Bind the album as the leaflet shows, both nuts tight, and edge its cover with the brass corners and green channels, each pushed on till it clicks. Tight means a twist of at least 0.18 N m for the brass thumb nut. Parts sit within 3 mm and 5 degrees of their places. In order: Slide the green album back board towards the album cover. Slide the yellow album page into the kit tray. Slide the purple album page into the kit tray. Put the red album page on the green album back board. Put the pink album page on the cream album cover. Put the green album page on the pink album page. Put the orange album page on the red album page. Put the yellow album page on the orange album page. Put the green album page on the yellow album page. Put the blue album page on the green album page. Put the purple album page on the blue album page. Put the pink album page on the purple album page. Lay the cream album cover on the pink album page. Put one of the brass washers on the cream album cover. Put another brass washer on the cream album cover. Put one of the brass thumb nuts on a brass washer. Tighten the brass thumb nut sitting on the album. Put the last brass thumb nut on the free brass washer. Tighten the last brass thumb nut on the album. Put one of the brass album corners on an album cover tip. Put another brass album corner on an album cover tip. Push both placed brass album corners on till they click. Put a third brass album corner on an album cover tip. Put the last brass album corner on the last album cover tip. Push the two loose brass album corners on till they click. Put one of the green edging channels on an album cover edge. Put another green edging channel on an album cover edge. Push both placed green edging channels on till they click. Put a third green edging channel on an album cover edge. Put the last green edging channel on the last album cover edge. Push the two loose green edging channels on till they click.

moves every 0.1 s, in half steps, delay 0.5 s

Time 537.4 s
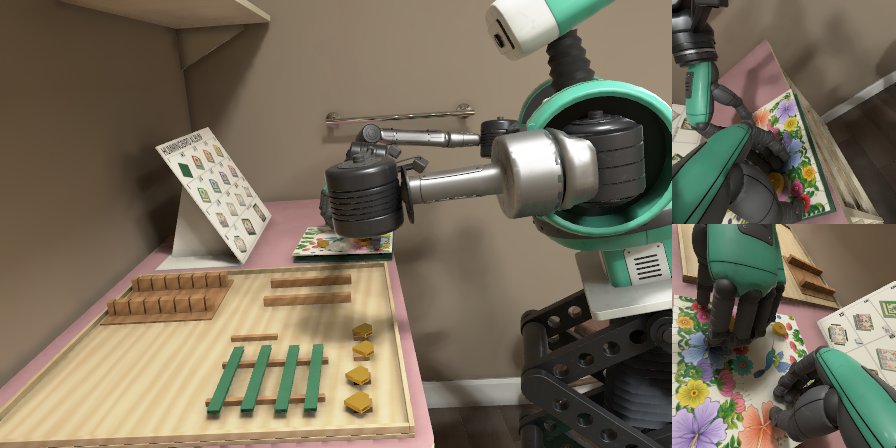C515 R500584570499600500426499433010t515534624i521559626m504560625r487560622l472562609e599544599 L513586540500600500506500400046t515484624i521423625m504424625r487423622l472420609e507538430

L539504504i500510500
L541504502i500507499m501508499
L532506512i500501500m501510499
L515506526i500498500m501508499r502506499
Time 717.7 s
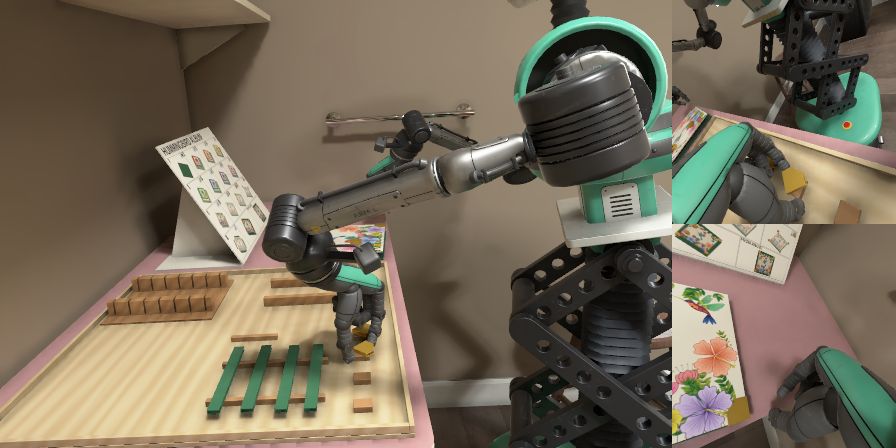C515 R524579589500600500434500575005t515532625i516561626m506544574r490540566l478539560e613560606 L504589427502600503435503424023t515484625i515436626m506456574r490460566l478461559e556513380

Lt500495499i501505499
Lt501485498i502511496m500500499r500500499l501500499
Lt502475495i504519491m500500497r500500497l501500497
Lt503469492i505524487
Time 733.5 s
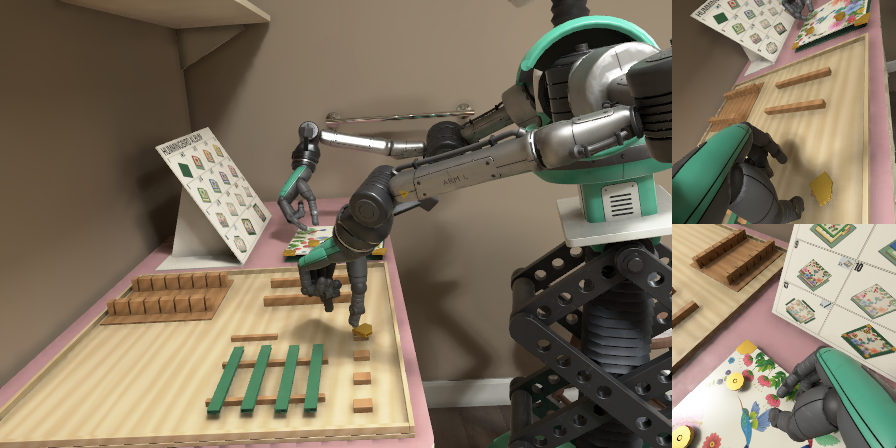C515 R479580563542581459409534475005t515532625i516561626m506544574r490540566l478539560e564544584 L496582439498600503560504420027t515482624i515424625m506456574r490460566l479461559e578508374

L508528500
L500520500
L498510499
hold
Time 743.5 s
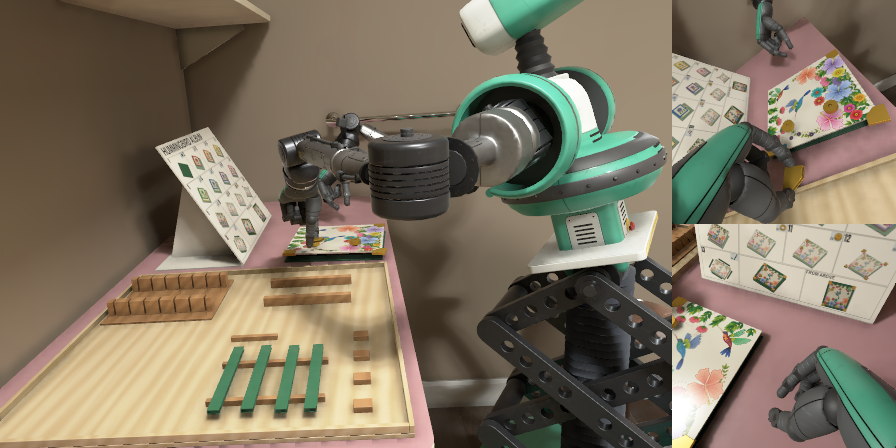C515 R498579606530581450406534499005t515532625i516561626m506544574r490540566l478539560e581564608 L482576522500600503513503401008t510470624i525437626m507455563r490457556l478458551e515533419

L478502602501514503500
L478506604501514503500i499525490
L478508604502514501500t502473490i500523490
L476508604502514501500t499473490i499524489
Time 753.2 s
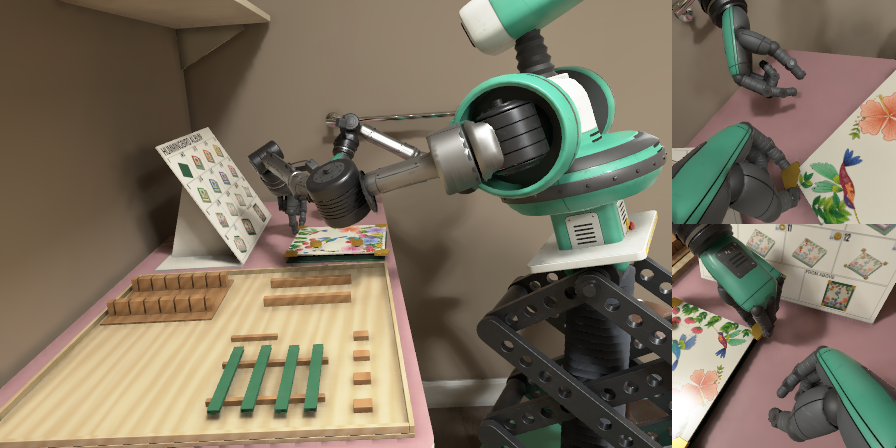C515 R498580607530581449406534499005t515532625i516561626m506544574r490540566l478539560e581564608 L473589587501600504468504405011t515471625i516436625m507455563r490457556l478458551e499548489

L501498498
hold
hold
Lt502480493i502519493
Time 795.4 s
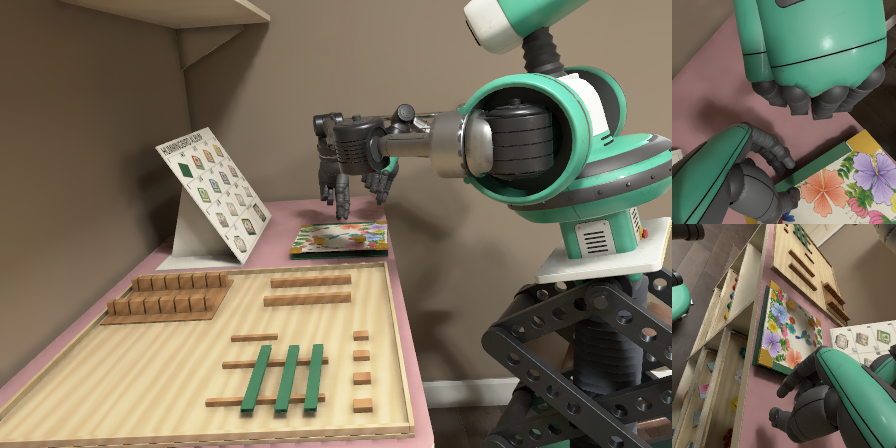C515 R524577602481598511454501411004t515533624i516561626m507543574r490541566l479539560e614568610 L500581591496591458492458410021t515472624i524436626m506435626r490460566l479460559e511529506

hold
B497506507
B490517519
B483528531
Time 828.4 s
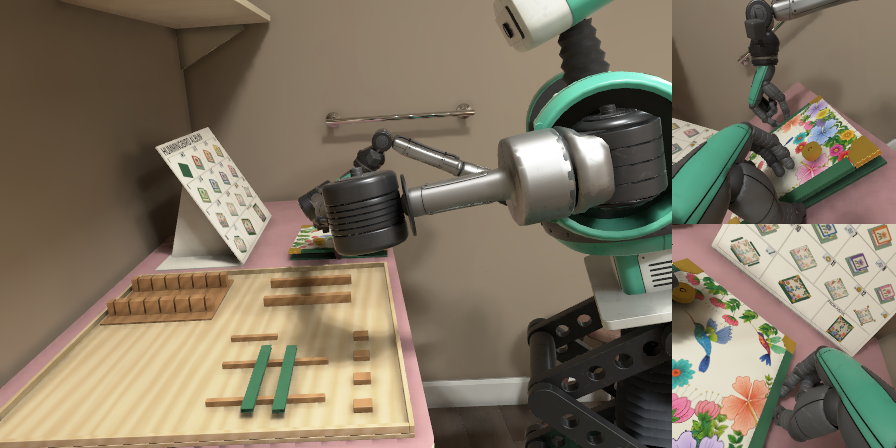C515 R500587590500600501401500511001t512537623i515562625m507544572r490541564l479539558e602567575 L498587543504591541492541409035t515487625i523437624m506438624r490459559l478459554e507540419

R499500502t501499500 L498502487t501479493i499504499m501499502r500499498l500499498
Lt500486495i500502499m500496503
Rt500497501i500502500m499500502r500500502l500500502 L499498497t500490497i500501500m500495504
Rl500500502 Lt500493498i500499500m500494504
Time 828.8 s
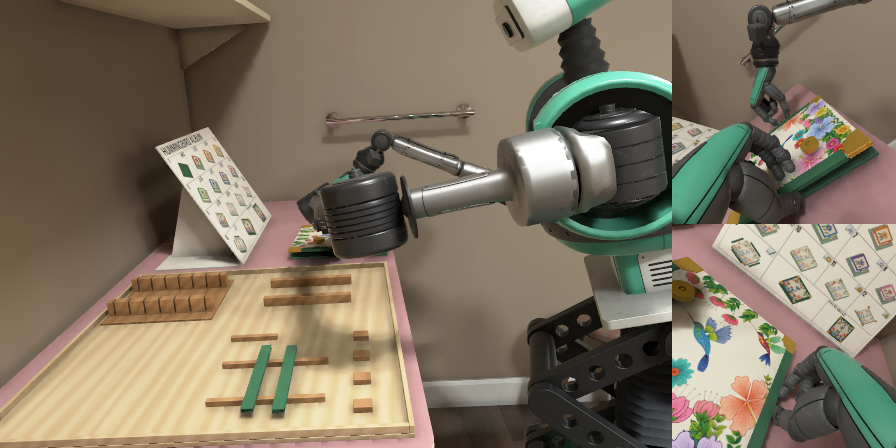C515 R500587590500600500400500510001t514536624i515560625m507544572r490541564l479539558e602566575 L498587540504590543492543410015t516474625i524441624m505445620r490458558l478459553e507540415

Ri500502500m500500502 Lt499503501i500495502m500493503r500502507l501502506
Rm500500502r500499501l500500501 Lt499504502
R501500496t501499500i500502500r500499501 L501498504
L501498504t499501501
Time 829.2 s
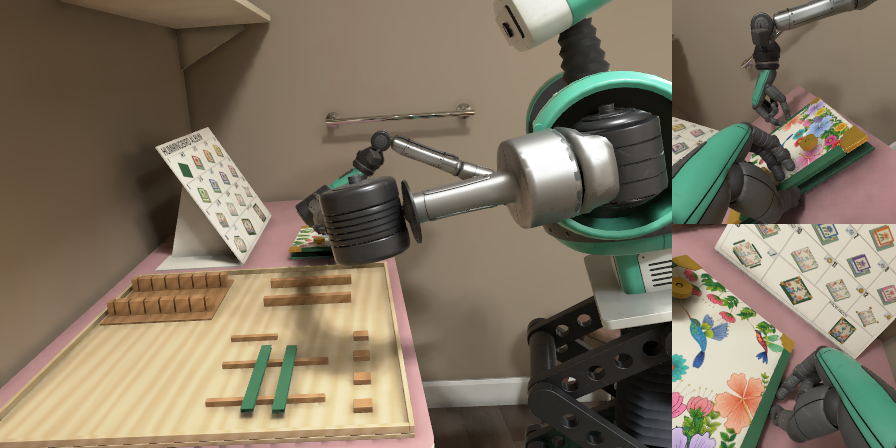C515 R499588590500600499400500508001t515535624i516558625m507544571r490541563l479539557e602566575 L498587538504590544492544411015t516472624i523439624m506445620r490457556l478458551e507541413

Lr500500502l500500502
R499498497i499501501
Lt500498499r500500502
R500500500 Lt500497499r500500502l500500501
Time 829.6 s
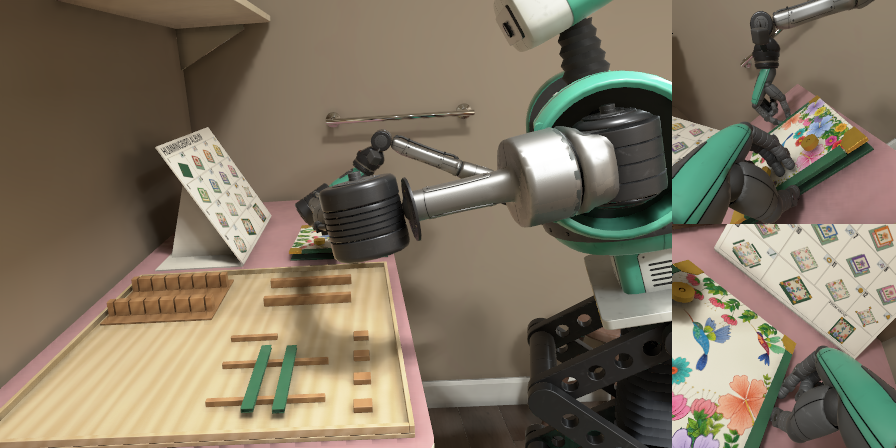C515 R500587590500600499400500509003t514533624i516560625m506544574r490540565l478539559e602566575 L497587538504590543491543410020t515471625i523436625m506436625r490459562l479460556e506540414

R501500498t502499500
R499498496 L499500502t500497499r500501501l500501501
R500498494 L500500506t500497499
R499498491t502499501 L501500509t500496499
R499498491500500500500 L503498509l501500500
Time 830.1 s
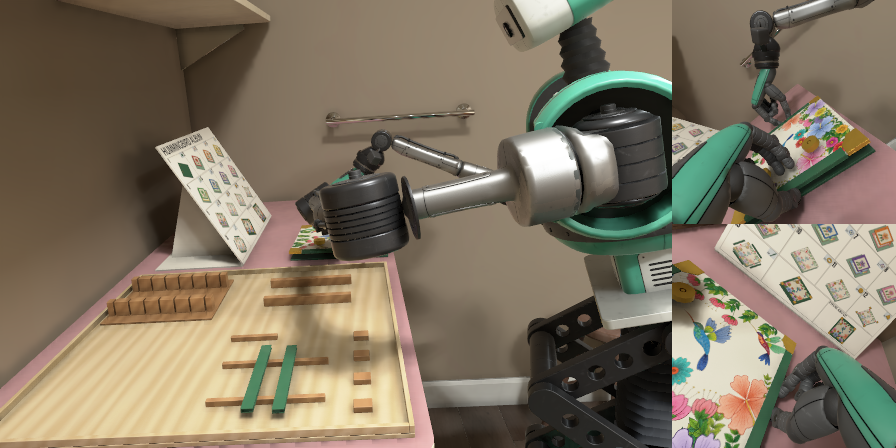C515 R500588590500600499400500508004t514533624i515561626m506544575r490540566l478539559e602566575 L497587538504591542491542410022t515472625i523436626m506436625r490459565l478460558e506539414

R499500489t503500501 L503498509500498500500t500493499
R500500487500500500500i500499499 L503500511t500491499
L502500513t500489498
R498500485 L504500514t501486498
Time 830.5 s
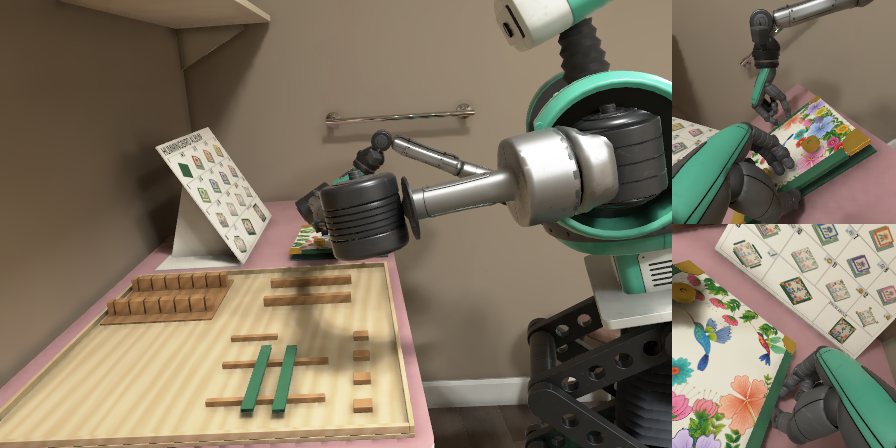C515 R500587590500600499400500509005t514532624i515562626m506544575r490540566l478539559e602567575 L497587539504591542492542410024t515475625i523436626m506436625r490460566l478461559e506540415

R497500482t505499500 L504500514t501483497
R497500482i500498499 L505502516t501480496
R498500480498498499500t506499500 L505502518t501478496
Ri500497499 Lt501475495
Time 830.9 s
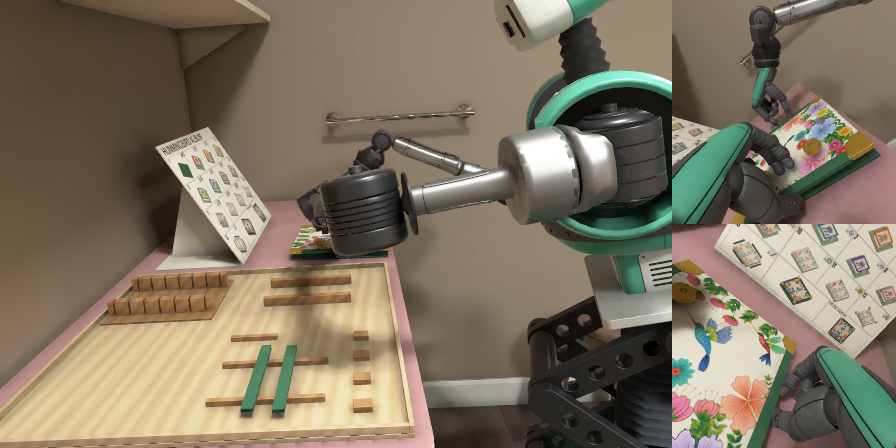C515 R500587590500600500400500510004t513533625i515562626m506544575r490540566l478539559e602567575 L497586540503591541492542409028t514479626i523436626m506436625r490460566l479461559e506538416

Rt507499500i501496499 Lt502471494
R498498480 Lt502468493
Rt507499500i500496499 L505492510504500499500t502467492
Rt508499500 Lt502465491
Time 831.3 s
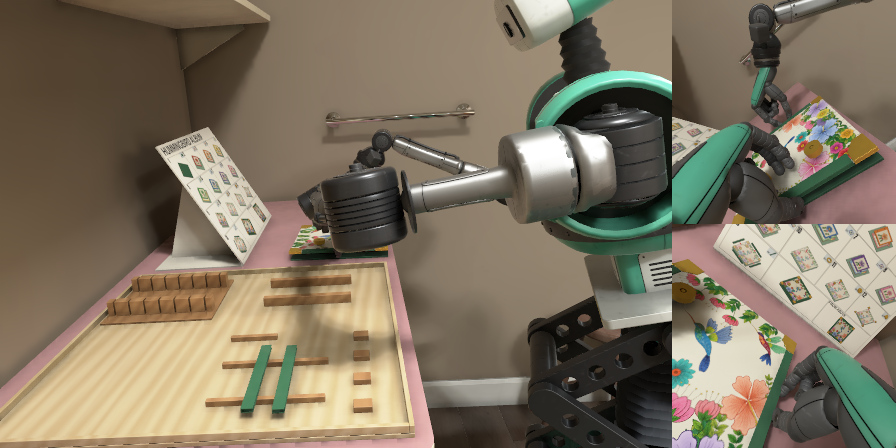C515 R500587589500600501401500510005t513533624i515563625m506544575r490540566l478539559e602567575 L498586541503591541493541409032t514483626i523436626m506436625r490460566l479461559e506538417

Lt503463490
Lt503462489
Rt509499501i501495500 Lt503461488
hold
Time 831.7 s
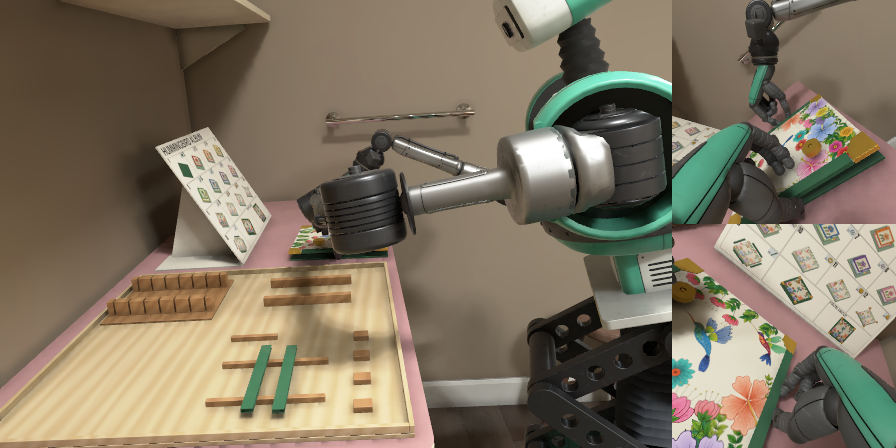C515 R500587589500600501401500510005t513533624i515562625m506544575r490540566l478539559e602567575 L497587542504591541493541409032t514482626i523436626m506436625r490460566l479461559e507539418

R498498485 L507490511t503462487
R498500493 L507490504
R499500504t510500500i501496498 L509488499506500500500m500502500
R501498511 L509490492t503465488
R502498513t508502500 L507492492i500502499m500507498
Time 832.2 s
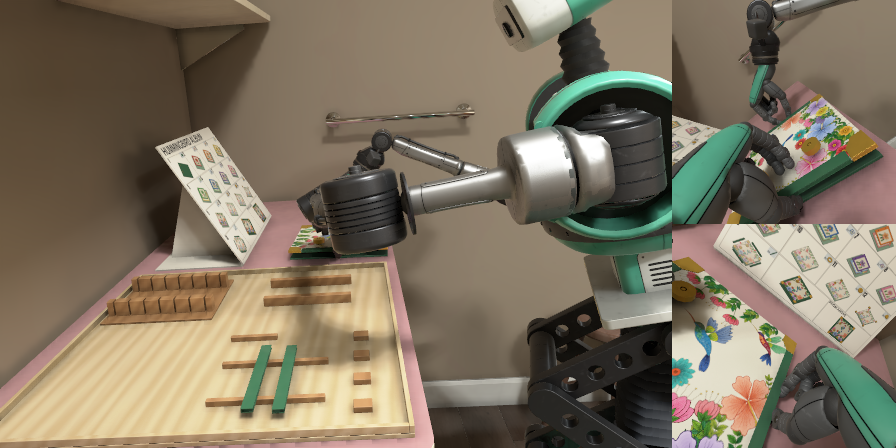C515 R500587589500600501401500511005t513532624i515562626m506544575r490540566l478539559e602567575 L497587541503591541493541409029t514479625i523436626m506435625r490460566l479461559e507539418

R503498509i500501500 L504496495i500504499m500510497
Ri499503501 Lt503474489i500506498m500513496
Rt501502499i499504501 Lt503476490i500507499m500515496
Rt500502499 Li500508498m500516495
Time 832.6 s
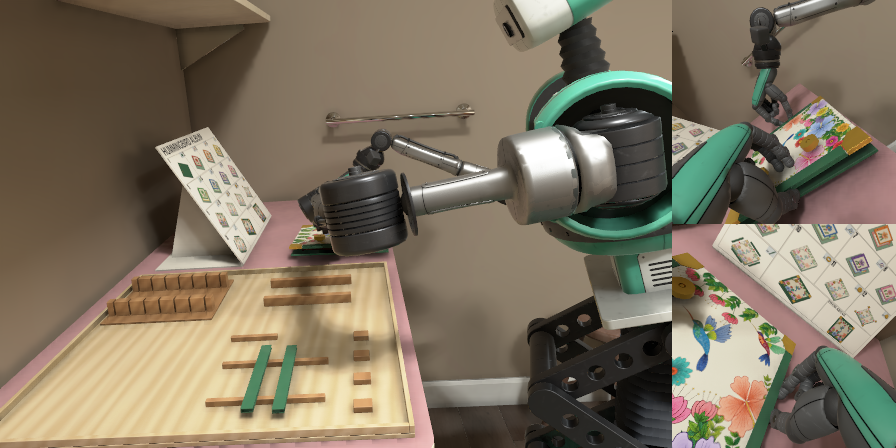C515 R500587591500600500400500509005t516531625i516558625m506544575r490540566l478539559e602566575 L498586540503590543493543410025t514471624i523433626m506429627r490460566l479461559e506539416

Rt499502499 Lt503477490i499508498m499517495
Rt498502499 L503504499t503478491i499509498m499518495
Rt497501500 L503508499m498518495
Rt497500500 L500510500t503478491i499508498m499518494
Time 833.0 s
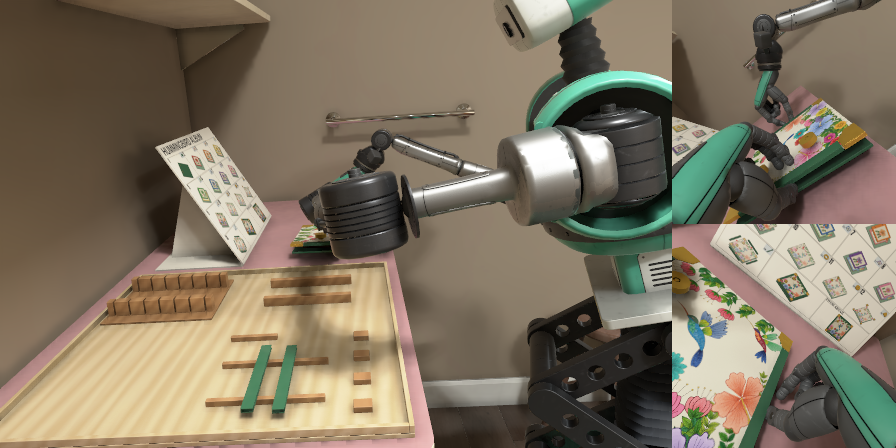C515 R500587592500600500400500509004t520532625i516560625m506544575r490540566l478539559e602566575 L498585539503590544493544411021t515467624i524432626m507428627r490460566l479461559e506539414

Rt497499500 L498510499t502478491i499508498m498518494
Rt498499500 L498510499m499518494
L499508497
L499504497m499517495
Li498506499
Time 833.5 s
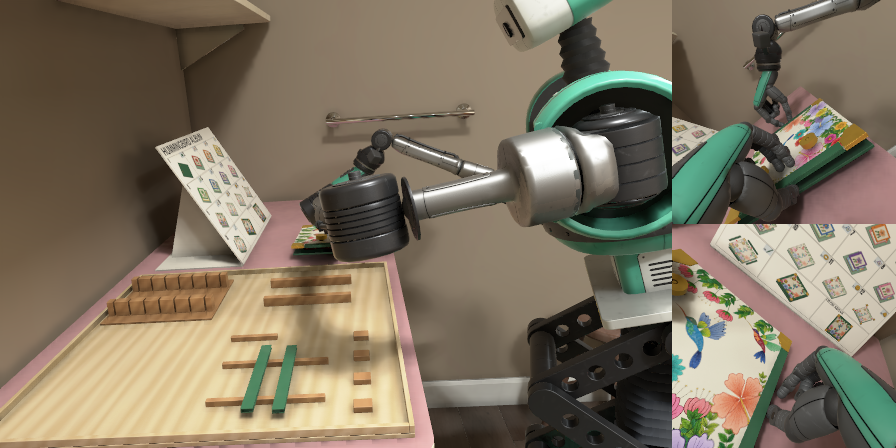C515 R500587592500600500400500509003t518534624i516560625m506544575r490540566l478539559e602566575 L499586539503589545493545411020t515469624i524435626m507432626r490460566l479461559e506540414

Li498505499
hold
Li499504499
Lt502474490
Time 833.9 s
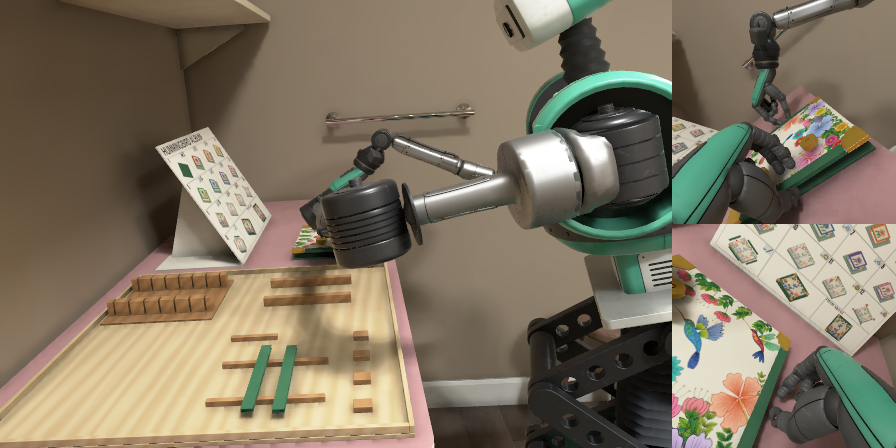C515 R500587592500600500400500509004t516533624i516560625m506544575r490540566l478539559e602566575 L499588539504589545493545411020t515472625i524437625m507435625r490460566l479461559e507542414

Lt502479492i500498499m500510496
Lt502480492i500497499m500509496
Lt502481493i500495500m500508497
L501500498t502483493i500495500m499508497
Lt502484494i500496501m499507498
Lt501485495m499506499
Lt501486496
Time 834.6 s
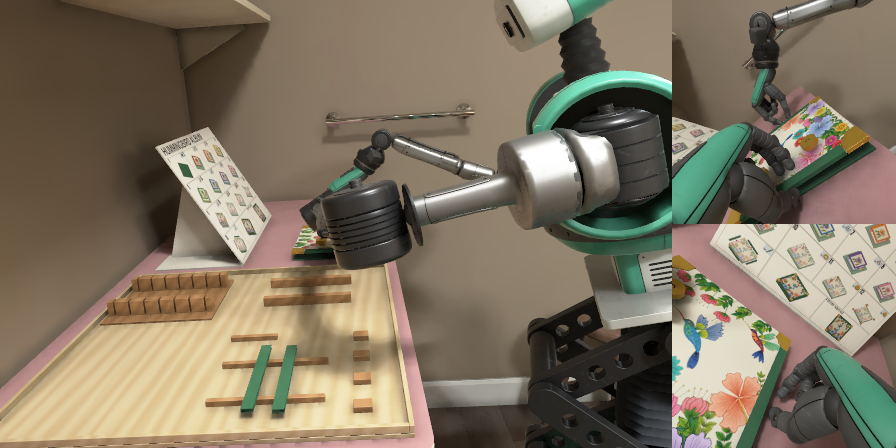C515 R500587592500600500400500509004t516533624i516560625m506544575r490540566l478539559e602566575 L499588539504589545493545411020t515472625i523437625m506436624r490460566l479461559e507542414

Lt501487496m499506500
Lt502488496m500505500
L499498497498500499500t502489496m500504500
Lt502490497m500504500
L499498496t501491498m500504500
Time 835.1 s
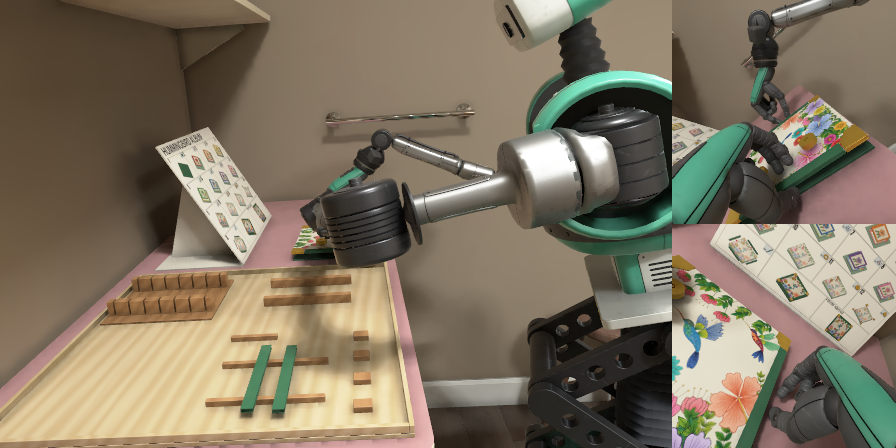C515 R500587592500600500400500509004t516533624i516560625m506544575r490540566l478539559e602566575 L499589539503590544493545411023t515471624i523431625m506434624r490460566l479461559e507542414

L499498496t501493498m500504500
L500498494t500494499m500502500
L500498492t500497499
L500496492t500499500m500500499
L500496494t500503500m500499499
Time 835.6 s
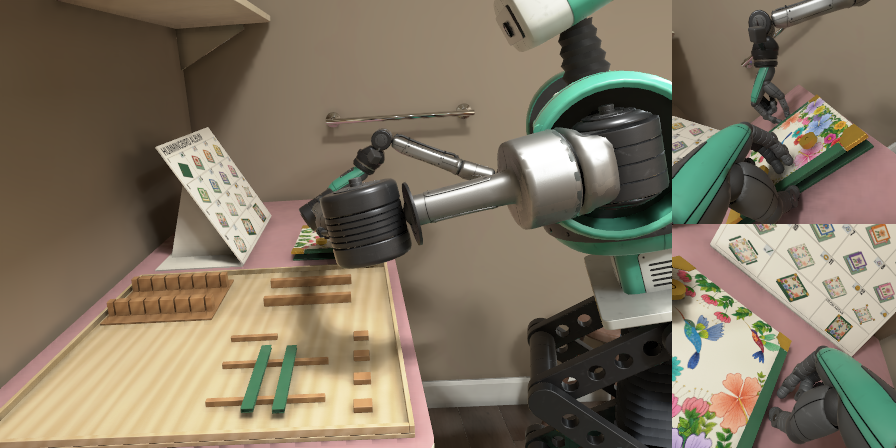C515 R500587592500600500400500509004t516533624i516560625m506544575r490540566l478539559e602566575 L498588538504590544493544411022t516469623i523431625m506434625r490460566l479461559e507541413

Lt499508502m500496500
Lt499508502m500496501
hold
Lt500501500m500500501
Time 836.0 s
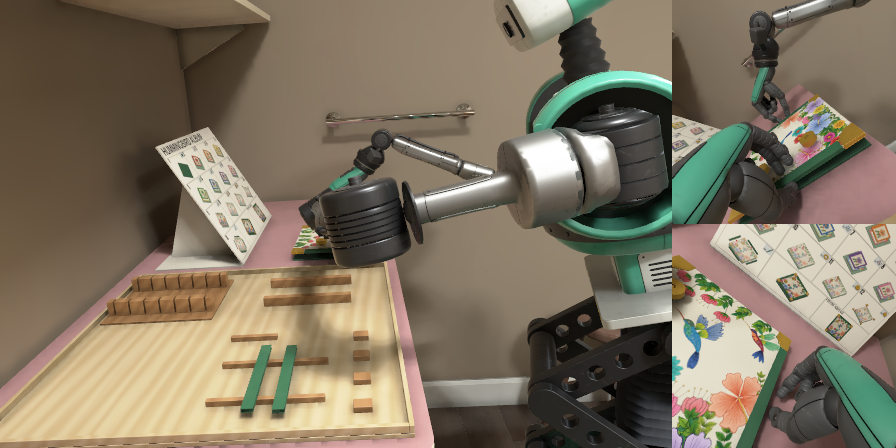C515 R500587592500600500400500509004t516533624i516560625m506544575r490540566l478539559e602566575 L498588537504590544493544410017t516465622i523431625m506436625r490460566l479461559e506541412

L501482498t500498500m500501500e496482499
R499500502 L501454498t501493499i500503500m500503499r500500499l500500499e495466496
R499498504 L488440477502504501500t500499500i501502500r499500500l500500501e497480476
R501498503 L467448446503510503500t500496499i500502499m500503499l500501500e503510451
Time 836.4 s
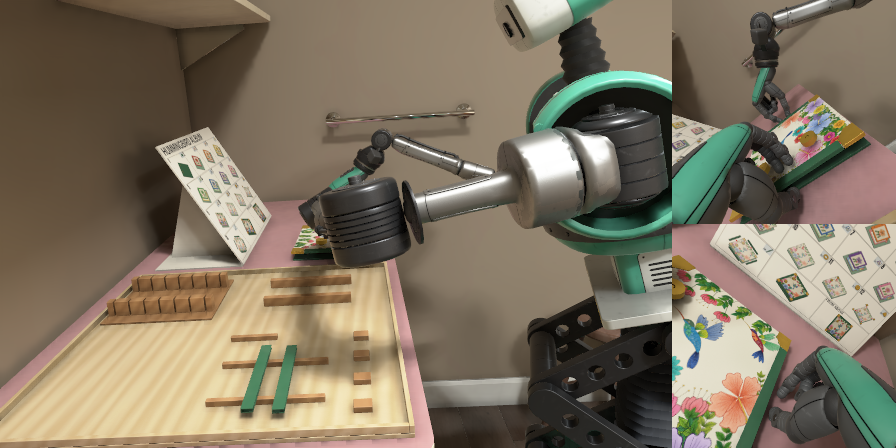C515 R500587592500600500400500509004t516533624i516560625m506544575r490540566l478539559e602566575 L498588536504590544493544410027t515473624i523431625m506432625r490460566l479461559e506541411

R502498501 L452462418505514504500t500503500i500501500m500500501r500500501l500500501e508528433
R499498502 L447468408507514504500t500502501m500499501e513526431
R499498504 L448474406507510504500t500503501
R501498503 L448474404506504506500
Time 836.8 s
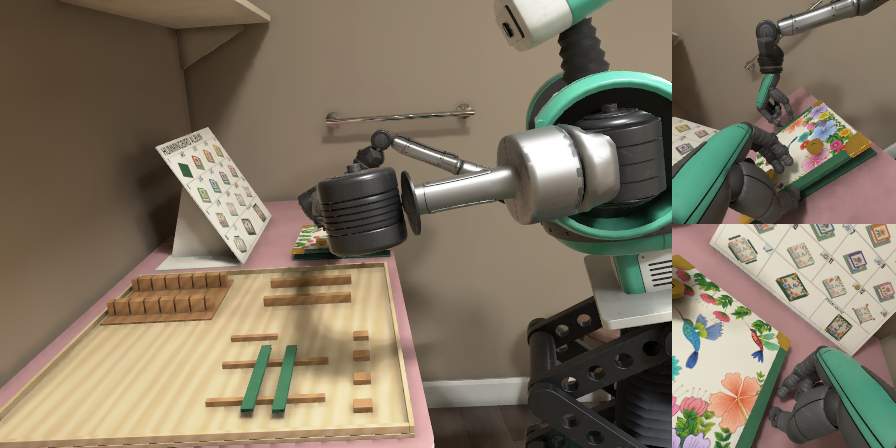C515 R500587593500600500400500509004t516533624i516560625m506544575r490540566l478539559e602566575 L497580535504590544492544411021t515469624i523433625m506434625r490460566l479461559e506536409

R501496503 L451476403505498506500
R501494503 L453478401504494508500e523496428
R500494500 L456482400504490508500e528490425
R500494500 L460482399502484507500e535488423
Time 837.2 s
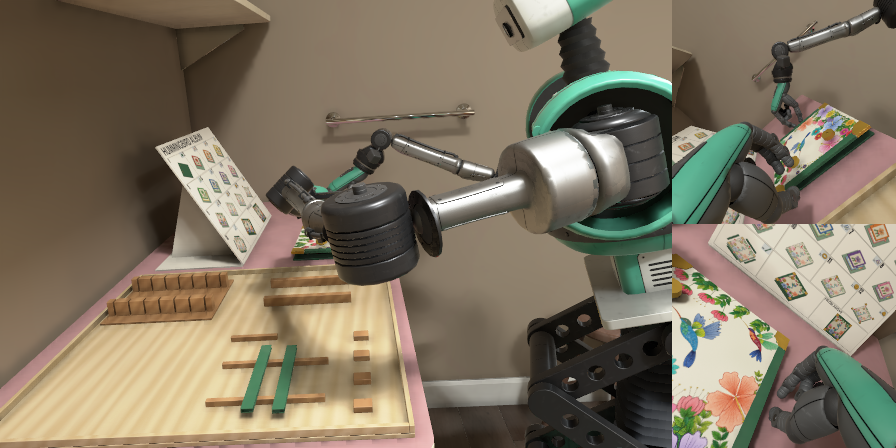C515 R500587593500600500400500509004t516533624i516560625m506544575r490540566l478539559e602566576 L488573519505588547484547413022t515472624i523434625m506434626r490460566l479461560e507540398

R500492500 L465484399501476504500e544484421
R502494501 L469488398501470503500e550480421
R502494501 L473492399499466502500e556476423
R502494501 L478498405496464499500e555474431
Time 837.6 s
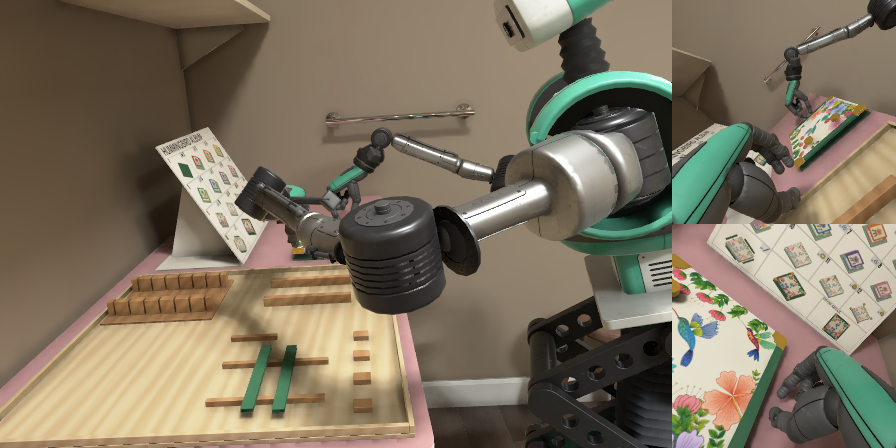C515 R500586594500600500400500509004t516533624i516560625m506544575r490540566l478539559e602566576 L476568496498586551484550415023t515472624i523434625m506434626r490460567l479461560e513541379

R500494500 L483502413497464497500e554472442
R500494500 L487504421495464494500
R500492500 L492504426495464494500
R500494500 L494506431494464492500
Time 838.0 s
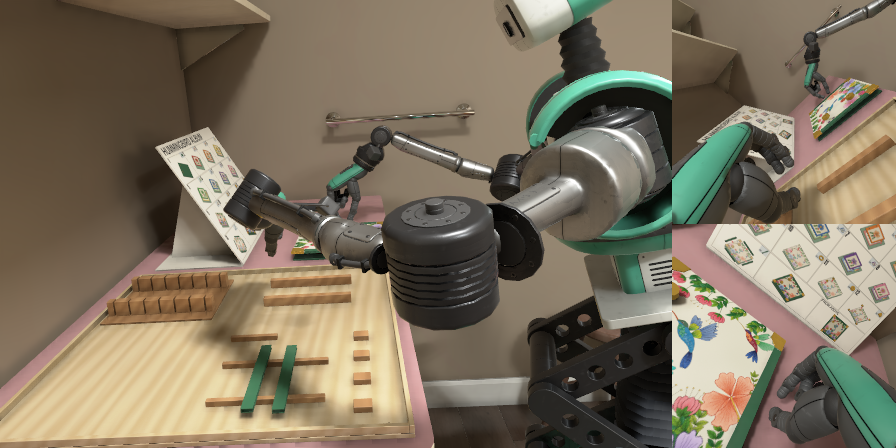C515 R500585594500600500400500509004t516533624i516560625m506544575r490540566l478539559e601565576 L468566474485585550501550414023t515472624i523434625m506434626r490460567l479461560e524537362

R500496500 L495508436495464490500
R500496500 L496510438495464490500
R500494500 L498512441493464489500
R502492501 L499512443493464487500
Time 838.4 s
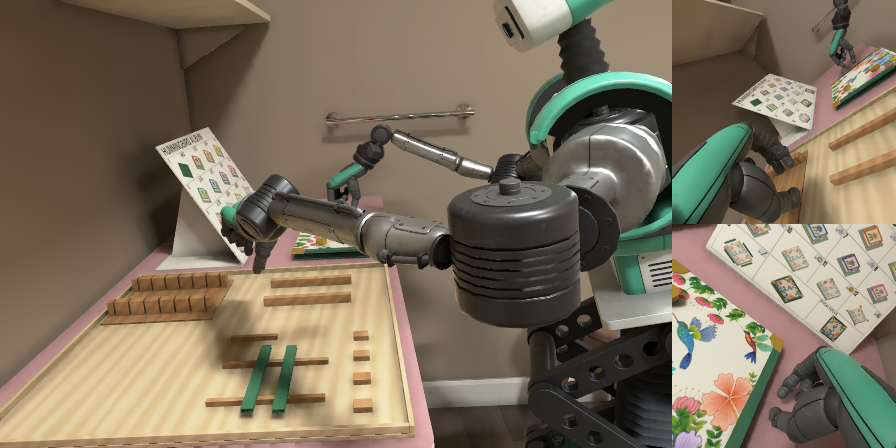C515 R500584594500600500400500509004t516533624i516560625m506544575r490540566l478539559e601565576 L464566456475587541526547416023t515472624i523434625m506434626r490460567l479461560e535532350

R502494501 L500512446493464487500
R500494500 L502512446494464486500
R500494500 L502514448494464486500
R500494500 L501514450494464486500
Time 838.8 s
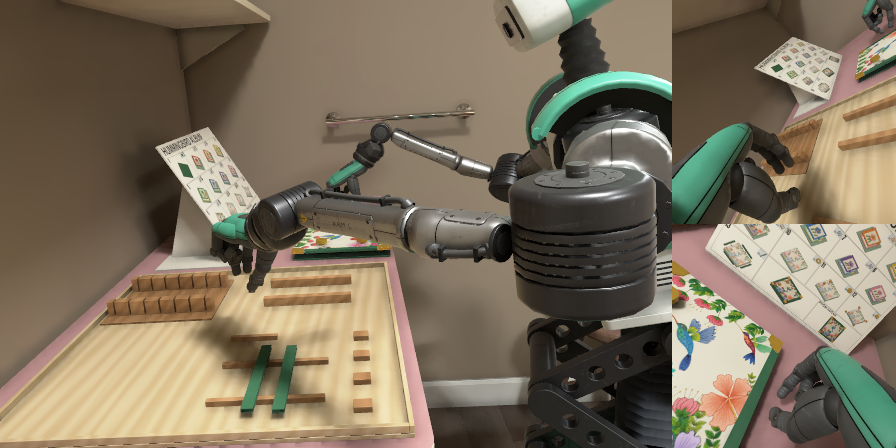C515 R500583594500600500400500509004t516533624i516560625m506544575r490540566l478539559e601564576 L463569442472591530551541424023t515472624i523434625m506434626r490460567l479461560e544529345

R500494500 L501514450494464486500
R500494500 L503514451494466486500
R500494500 L503516451495466484500
R500494500 L502516453495466484500
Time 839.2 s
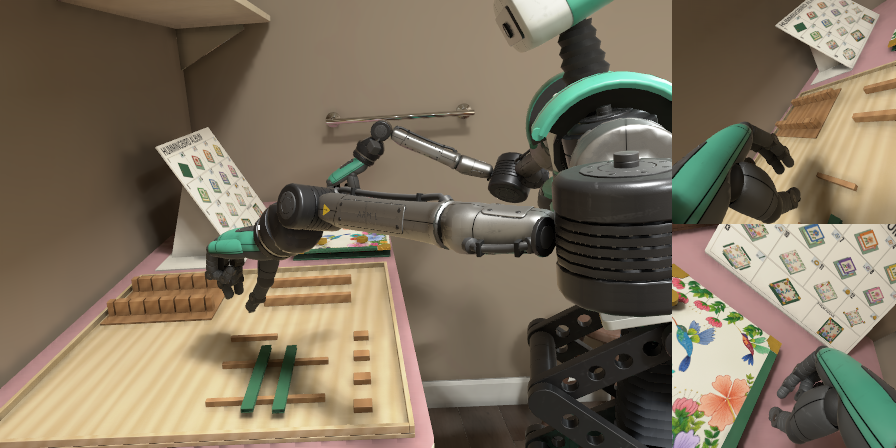C515 R500582594500600500400500509004t516533624i516560625m506544575r490540566l478539559e601564577 L463572430474595519573532439023t515472624i523434625m506434626r490460567l479461560e550527342

R500494500 L502516454495466484500
R502494501 L502516454495466484500
R502494501 L504516455495466484500
R500494500 L504516455495466484500
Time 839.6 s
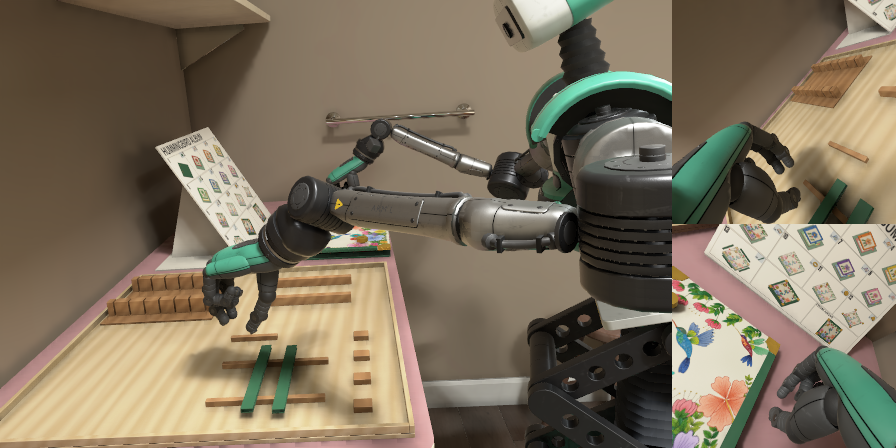C515 R500581594500600500400500509004t516533624i516560625m506544575r490540566l478539559e600564577 L463575419481598509589521459023t515472624i523434625m506434626r490460567l479461560e553526341

L502512467495474488500
R500498500 L500504485
L499500496
hold
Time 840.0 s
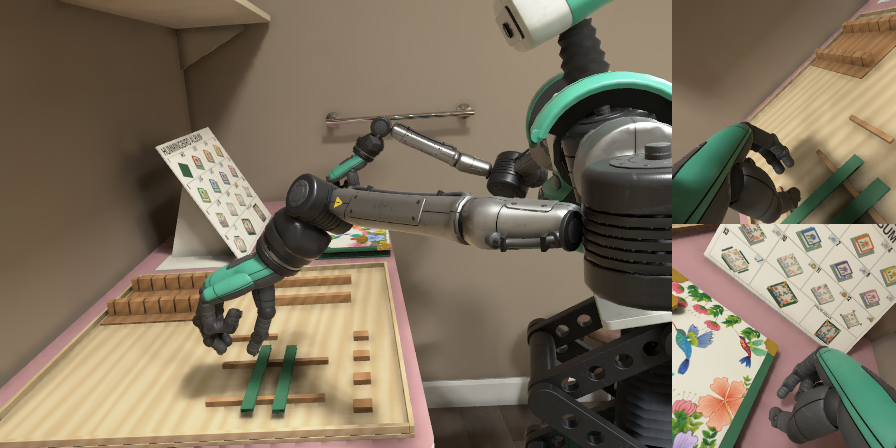C515 R500579594500600500400500509004t516533624i516560625m506544575r490540566l478539559e600563577 L464579408491600502598509483023t515472624i523434625m506434626r490460567l479461560e553526341

hold
L507508513
L518520531500498500500
L521528534
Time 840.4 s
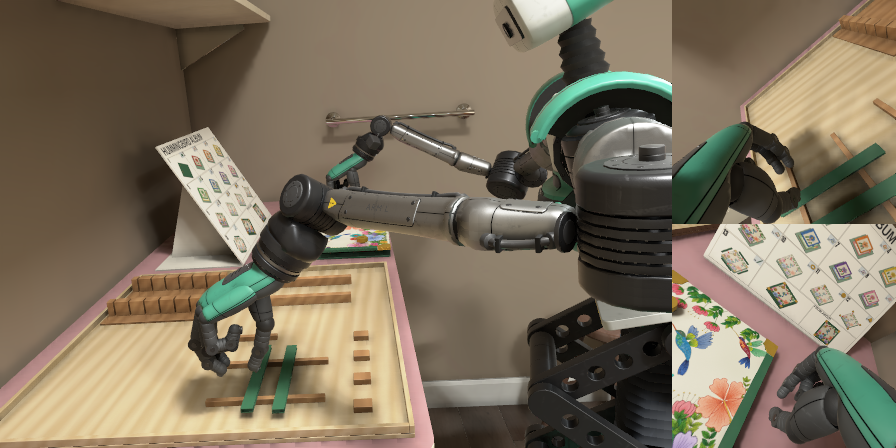C515 R500579594500600500400500509004t516533624i516560625m506544575r490540566l478539559e600563577 L465580404496600500600504494023t515472624i523434625m506434626r490460567l479461560e552526341

L515530526500498500500
L508526513
L503522505
L500516500
L500510500
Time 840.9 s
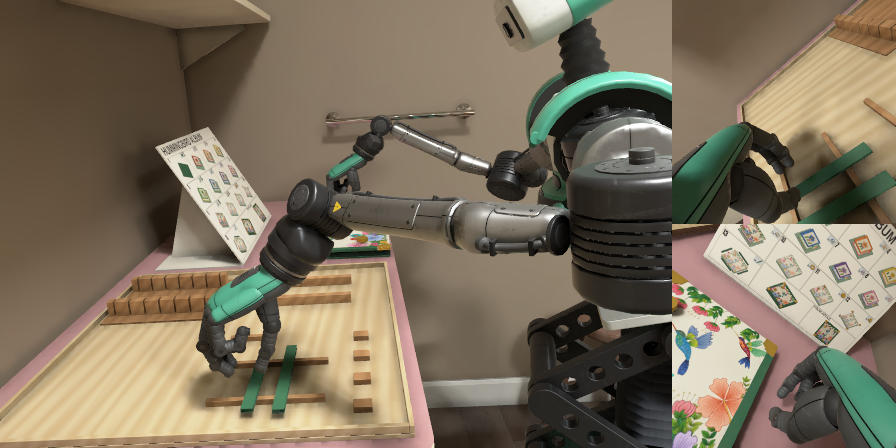C515 R500579594500600500400500509004t516533624i516560625m506544575r490540566l478539559e600563577 L467584408496600500600504495023t515472624i523434625m506434626r490460567l479461560e550527342

L500506500
hold
hold
hold
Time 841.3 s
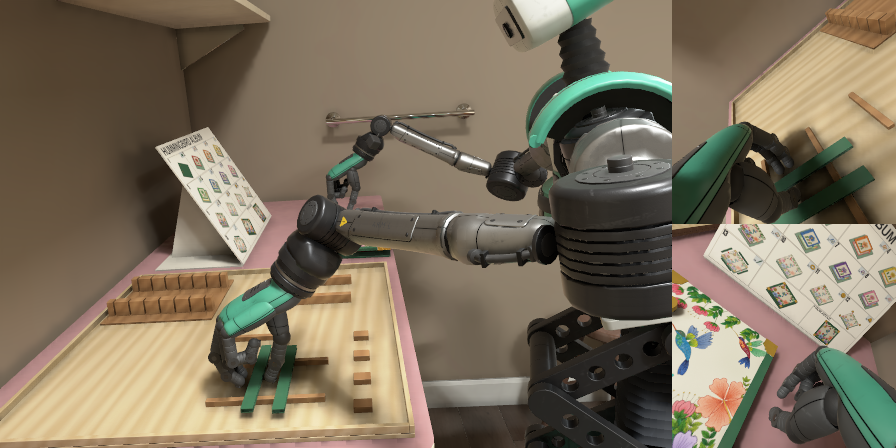C515 R500579594500600500400500509004t516533624i516560625m506544575r490540566l478539559e600563577 L468589410496600500600504496023t515472624i523434625m506434626r490460567l479461560e549528342

L502500501
L501496503
hold
L500496500500502500500
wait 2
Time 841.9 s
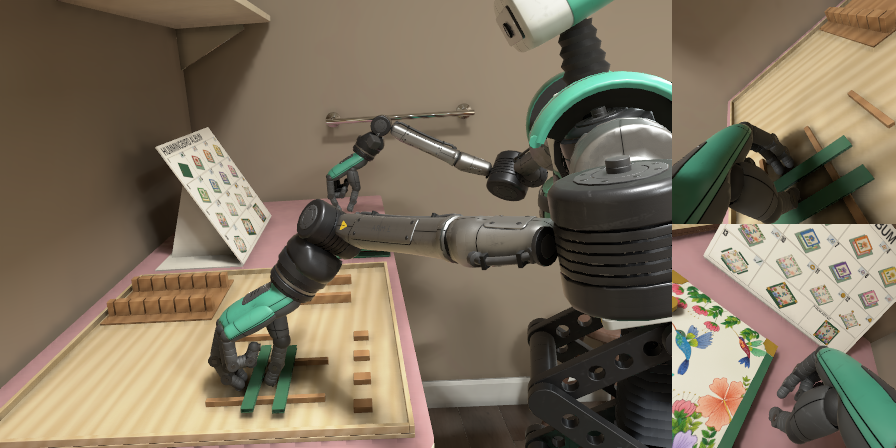C515 R500579594500600500400500509004t516533624i516560625m506544575r490540566l478539559e600563577 L468589410496600500600504496023t515472624i523434625m506434626r490460567l479461560e549528342

L500500500t500497500i500502500m500503500
Lt500495500i500505500m500506500
Lt500495500
Lt500495500i500505500m500506500
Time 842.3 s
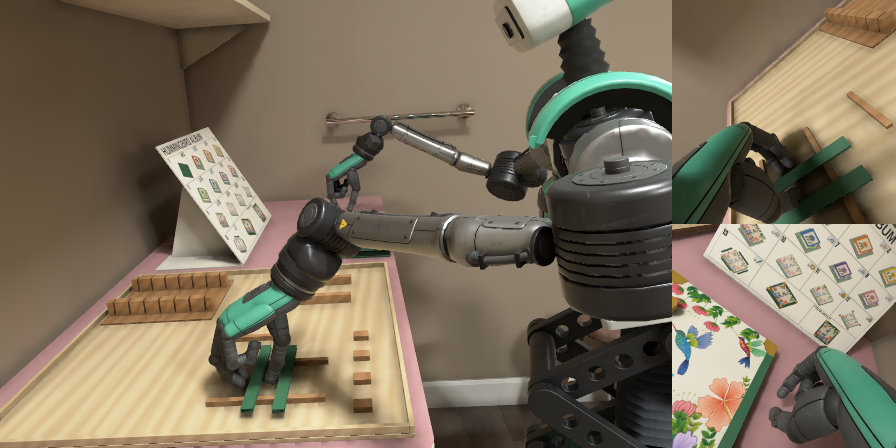C515 R500579594500600500400500509004t516533624i516560625m506544575r490540566l478539559e600563577 L468589410497600500600503495023t515472624i523434625m506434626r490460567l479461560e549528342

Lt500495500i500505500m500506500
Lt499500500i500505500m500501500
Lt500495498i500502499m500503498r500500499
Lt501486495i499505498m500506496r500500498l500500498
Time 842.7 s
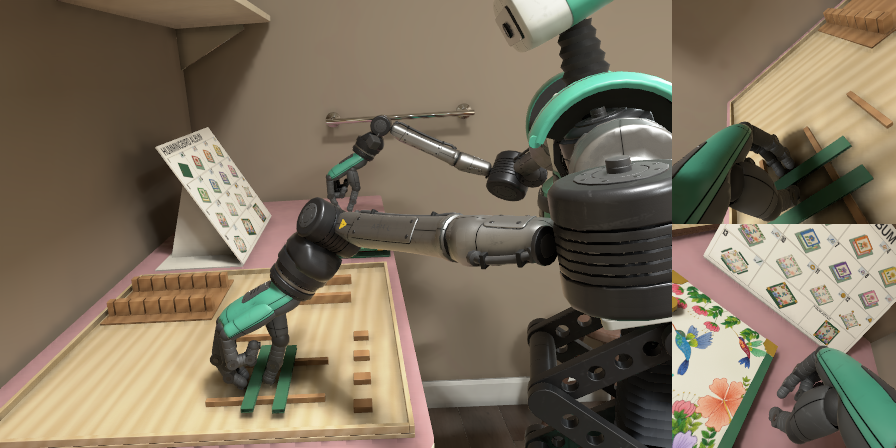C515 R500579594500600500400500509004t516533624i516560625m506544575r490540566l478539559e600563577 L468589410497600500600503495015t515468624i523438625m506439626r490460567l479461560e549528342

Lt503477492i498508497m499510495r500500497l501500497
Lt503476491i498510496m499511495r500500497
Lr500500497l501499497
Lt502478492r500500497
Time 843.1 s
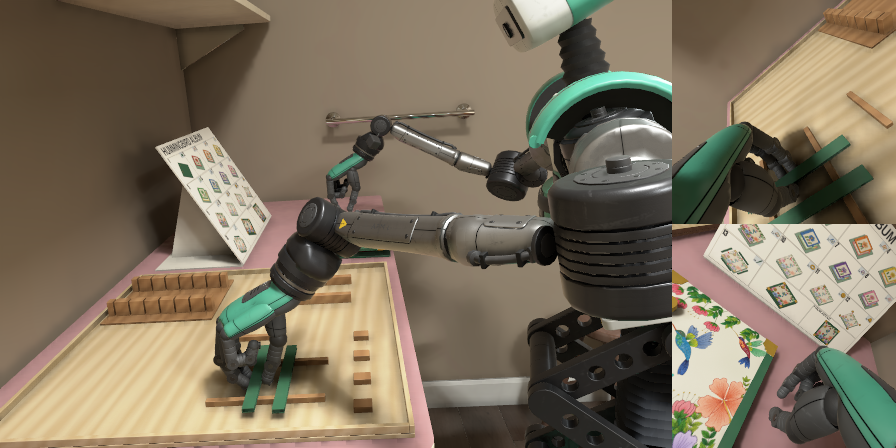C515 R500579594500600500400500509004t516533624i516560625m506544575r490540566l478539559e600563577 L468589410497600500600503495012t515468625i524441626m506441626r490460566l479461560e549528342

Lr500500497l500500498
Lr500500497l500500498
hold
L500498500r500499497l500499498
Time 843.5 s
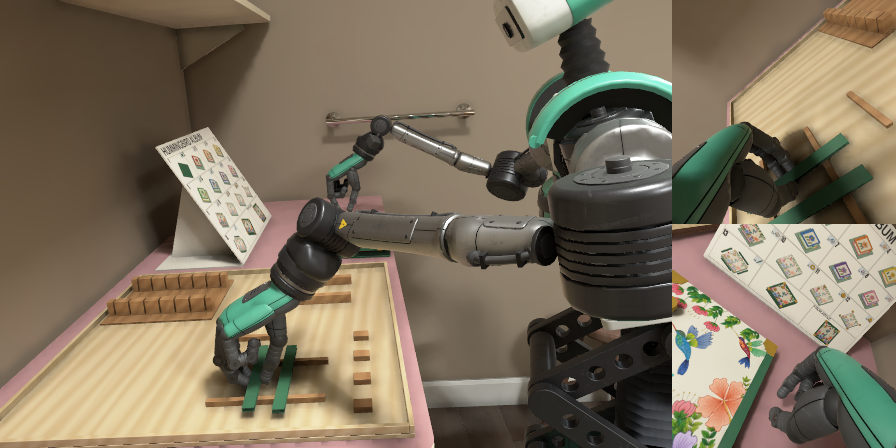C515 R500579594500600500400500509004t516533624i516560625m506544575r490540566l478539559e600563577 L468589410497600500600503495008t515465624i523441625m506442625r490460562l479460556e549528342

L500488500
L500474500
L502450501r500499499l500499498
L502438501
L500456500
L500484500r499499499
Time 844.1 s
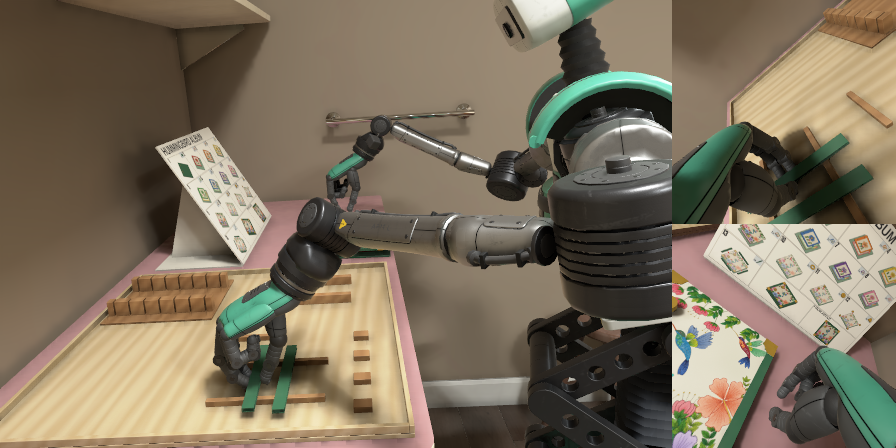C515 R500579594500600500400500509004t516533624i516560625m506544575r490540566l478539559e600563577 L468588410497600500600503495008t515465624i523441625m506442625r490460558l479459553e549528342

hold
hold
B502497495
B506489482
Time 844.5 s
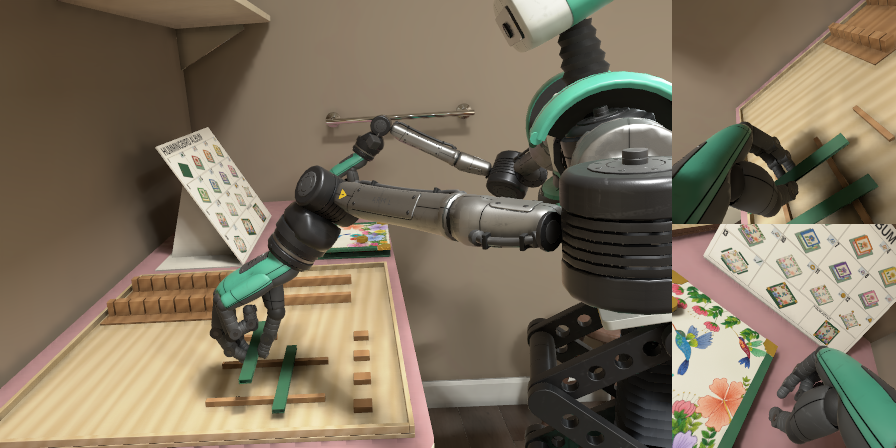C515 R500579594500600500400500509004t516533624i516560625m506544575r490540566l478539559e600563577 L468578411496600500600504495008t515465624i523441625m506442625r490459557l478458551e550527342

B512478465
L500498508 B516469450
B519464441
B519463440
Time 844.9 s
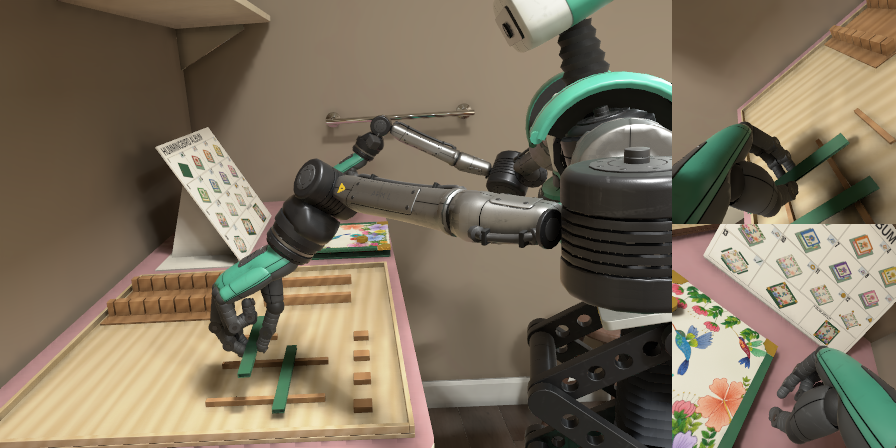C515 R501579595500600500400500510004t516533624i516560625m506544575r490540566l478539559e600563577 L468578411497600500600503495008t515465624i523441625m506442625r490458556l478458551e549527343

B517467447
B513476460
B507487477
hold
